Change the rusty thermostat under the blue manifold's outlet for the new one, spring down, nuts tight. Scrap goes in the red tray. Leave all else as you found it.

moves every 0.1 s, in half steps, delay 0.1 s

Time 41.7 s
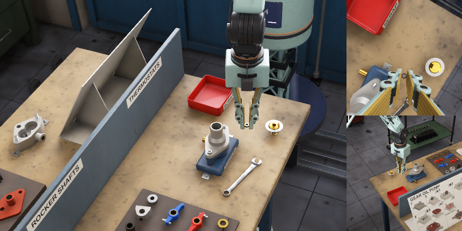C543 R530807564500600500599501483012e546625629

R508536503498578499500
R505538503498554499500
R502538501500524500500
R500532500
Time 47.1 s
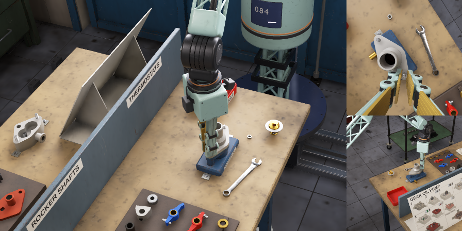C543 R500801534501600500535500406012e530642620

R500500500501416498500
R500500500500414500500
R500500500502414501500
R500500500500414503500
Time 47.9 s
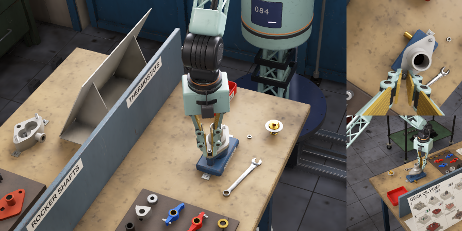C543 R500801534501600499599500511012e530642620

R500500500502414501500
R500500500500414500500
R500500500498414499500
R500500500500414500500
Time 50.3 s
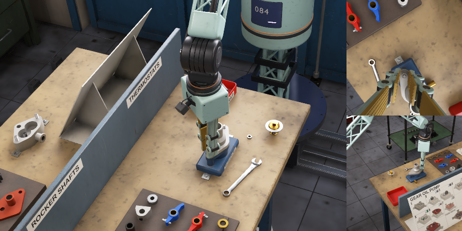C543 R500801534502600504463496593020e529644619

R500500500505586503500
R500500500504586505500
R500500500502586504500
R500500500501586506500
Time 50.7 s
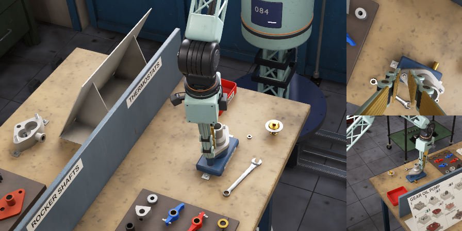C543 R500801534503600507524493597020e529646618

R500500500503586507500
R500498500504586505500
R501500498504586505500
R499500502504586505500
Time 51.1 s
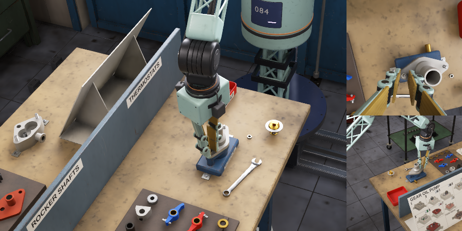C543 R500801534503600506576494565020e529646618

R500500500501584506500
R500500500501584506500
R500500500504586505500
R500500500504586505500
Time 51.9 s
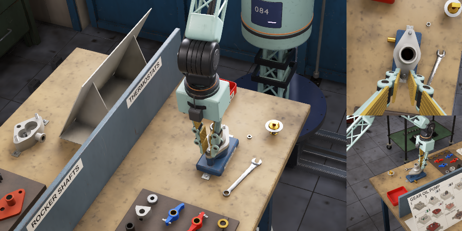C543 R500801534503600507590500456020e529646618

R498498499504586505500
R500500500504586505500
R500500500502586504500
R500500500501586506500
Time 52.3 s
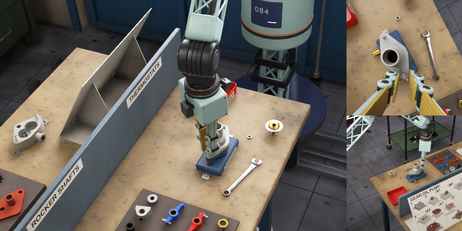C543 R500801534503600507540505408020e529646618

R500502500503586507500
R502500501501586506500
R500500500499584504500
R499500502497584505500
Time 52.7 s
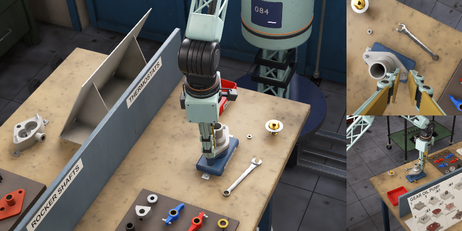C543 R500801534503600506479506402020e529646618

R500502500495582507500
R502504501495582507500
R502502501494582505487
R502500501496564502500
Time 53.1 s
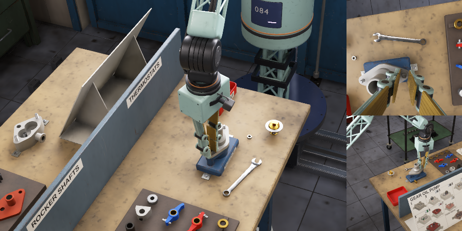C543 R500801534501600502428502431020e529643619

R500498500499530502500
hold
hold
R500500500498478499500
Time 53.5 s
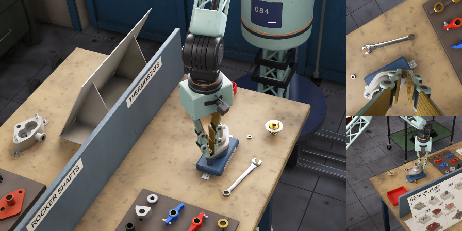C543 R500801534500600500411500454012e530642620

R500498500498446499500
R500498500500422500500
R500498500502414501500
R500498500502412501500
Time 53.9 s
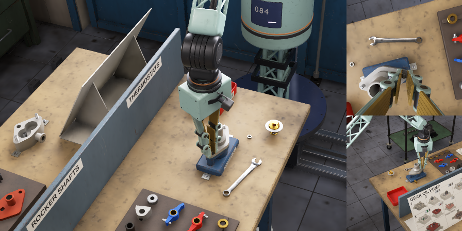C543 R500801534501600500430500428012e530642620

R500498500500414500500
R500498500498414499500
R500498500500414500500
R500498500500414500500
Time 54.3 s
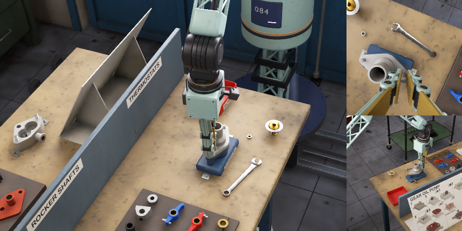C543 R500801534500600500486500401012e530642620

R500498500500414500500
R500498500500414500500
R500498500500414500500
R500498500499414502500
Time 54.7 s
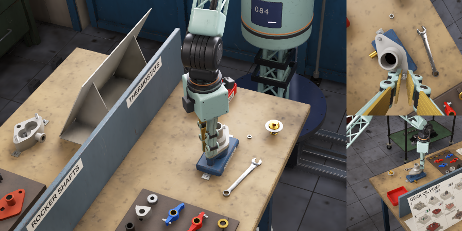C543 R500801534501600500546500411012e530642620

R500498500499414502500
R500498500500414500500
R500500500502414501500
R500500500500414500500
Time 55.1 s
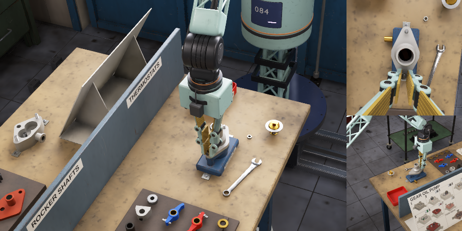C543 R500801534500600499586500448012e530642620

R500500500499414502500
R500500500500414500500
R500500500502414501500
R500500500500414500500
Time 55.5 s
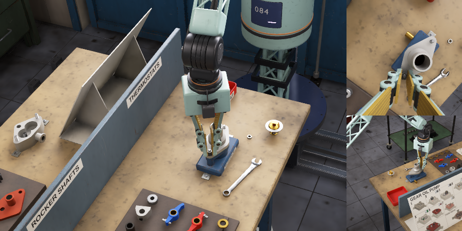C543 R500801534500600500599500515012e530642620

R500500500500414500500
R500500500500414500500
R500500500500412500500
R500500500500412500500
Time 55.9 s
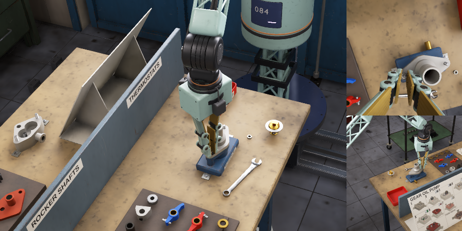C543 R500801534500600500577500564012e530642620

R500500500500414500500
R500500500499414502500
R500500500499414502500
R500500500500414500500
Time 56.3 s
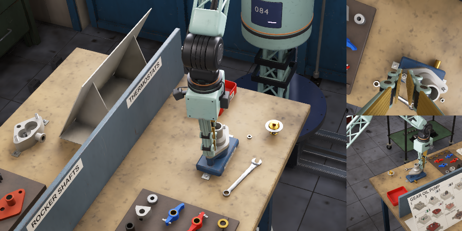C543 R500801534500600500517500599012e530642620

R500498500501414498500
R500498500500414500500
R500500500499414502500
R500500500499414502500
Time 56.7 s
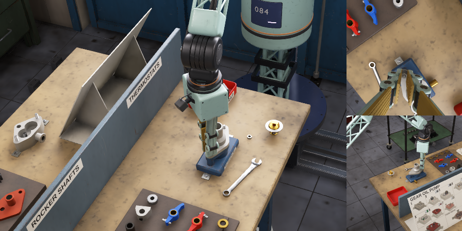C543 R500801534501600500456500590012e530642620

R500500500500420500500
R500500500500450500500
R500500500500480500500
hold
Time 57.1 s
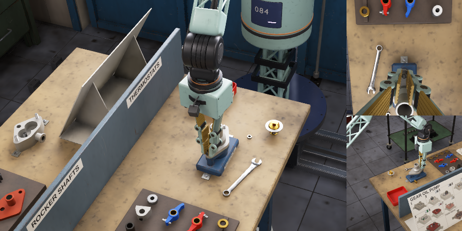C543 R500801534500600500417500556012e530641620

hold
R500500500500500500510
R500500500500500500508
hold
hold
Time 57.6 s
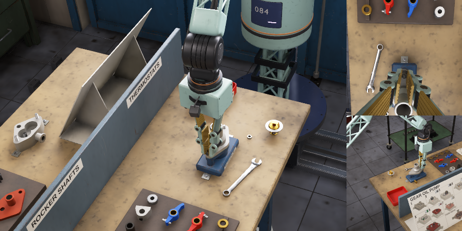C543 R500801534500600500416500554012e530641620

R500500500500506500500
R500498500503534500500
R498498499506564499500
R500498497507580497500
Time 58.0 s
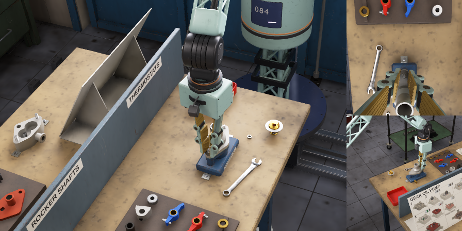C543 R500801534500600500418500557020e530642620

R500500497508584499500
R498500499507584500500
R498500499506584502500
R500498500505584503500
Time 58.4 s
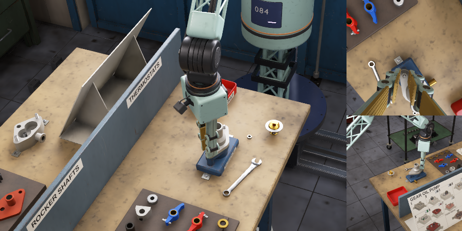C543 R500801534502600505469496595020e529645618

R501498498504586505500
R500502500504586505500
R499500502504586505500
R500500500502586504500
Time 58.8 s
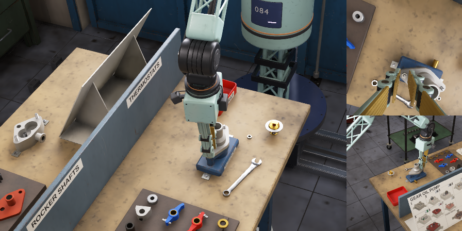C543 R500800534503600506530493595020e529646618

R501500498502586504500
R500500500503586507500
R500500500503586507500
R502500501504586505500
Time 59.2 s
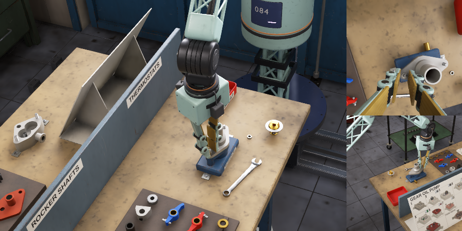C543 R500800533503600506575493566020e529646618

R500500500502586504500
R500500500502586504500
R500498500504586505500
R500500500504586505500
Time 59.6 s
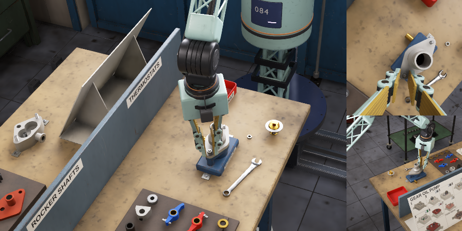C543 R500801534503600506600496502020e529646618

R500502500504586505500
R499500502503586507500
R498498499503586507500
R500500500501586506500
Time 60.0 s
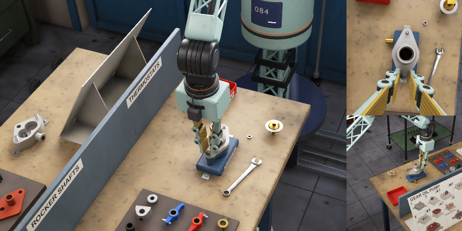C543 R500800534503600507582501443020e529646618

R500500500502586504500
R502500501504586505500
R501500498504584505500
R500500500503584507500
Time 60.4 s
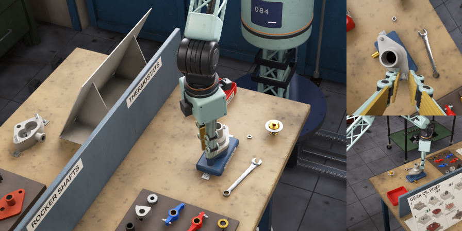C543 R500800534503600506534505406020e529646618

R500500500501586506500
R500502500499586504500
R500500500498584506500
R499500502495582507500
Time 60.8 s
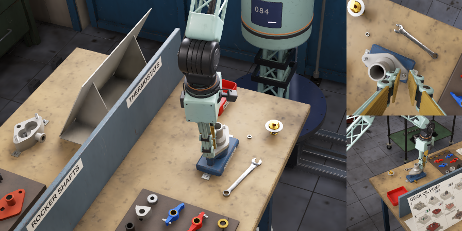C543 R500801534503600506480506402020e529645618

R502502501495582507500
R500502503495584504500
R502502501495578504487
R500500503496550502500
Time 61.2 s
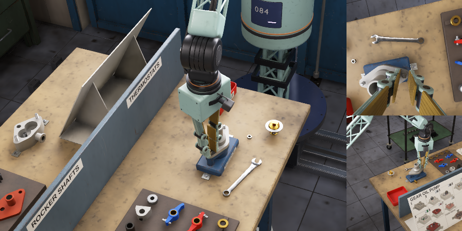C543 R500801534501600501423502436020e530643620

hold
hold
hold
hold
